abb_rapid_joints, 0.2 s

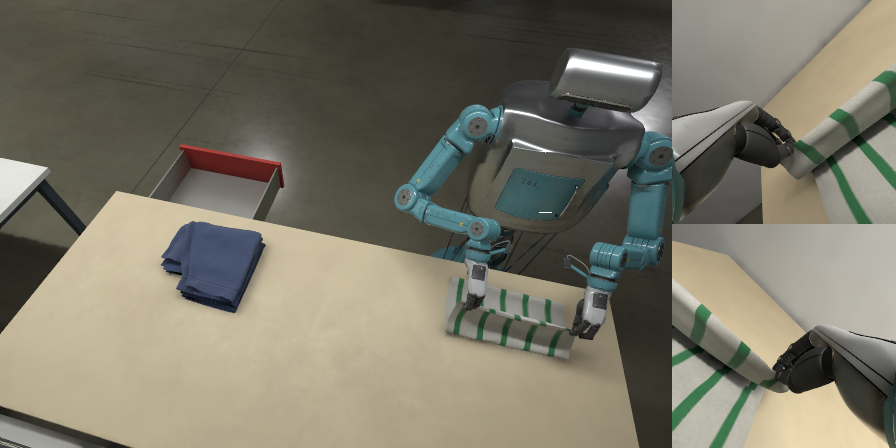R joints 31 29 -39 123 7 -87 46, 491 -157 942, 18 0 -98, 98 1 18, 0, tips 14 47 121, 22 54 125, 4 55 125. L joints 31 22 -39 120 2 -89 44, 498 132 942, 18 0 -98, -98 0 -18, 0, tips 17 -49 121, 24 -56 126, 3 -52 123. Torso joints 339. Base. Camera 1052 -418 1951, -59 -15 -80, -25 97 1
T_ROB_R: MoveAbsJ [31.1,29.2,-39.0,122.9,6.7,-87.2,46.3], vmax, fine, tool0;
T_ROB_R: g_MoveTo 0.0;
T_ROB_R: Set_thumb [13.6,47.1,121.3];
T_ROB_R: Set_index [21.7,53.8,125.1];
T_ROB_R: Set_middle [4.3,55.1,124.7];
T_ROB_L: MoveAbsJ [31.2,22.1,-38.7,120.0,1.9,-89.4,43.7], vmax, fine, tool0;
T_ROB_L: g_MoveTo 0.0;
T_ROB_L: Set_thumb [16.6,-48.8,121.1];
T_ROB_L: Set_index [23.6,-56.4,125.9];
T_ROB_L: Set_middle [3.5,-51.8,123.5];
Set_torso [338.6];
Set_base [0.0,0.0,0.0];

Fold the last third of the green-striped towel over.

T_ROB_R: MoveAbsJ [26.9,30.4,-40.0,125.7,3.3,-85.9,48.1], vmax, fine, tool0;
T_ROB_R: Set_thumb [18.6,69.0,109.3];
T_ROB_R: Set_index [19.5,33.7,115.1];
T_ROB_R: Set_middle [4.8,45.5,120.0];
T_ROB_L: MoveAbsJ [26.9,23.7,-40.0,123.0,-1.4,-87.6,45.7], vmax, fine, tool0;
T_ROB_L: Set_thumb [19.1,-69.4,109.8];
T_ROB_L: Set_index [19.3,-34.8,115.8];
T_ROB_L: Set_middle [4.5,-44.1,119.6];
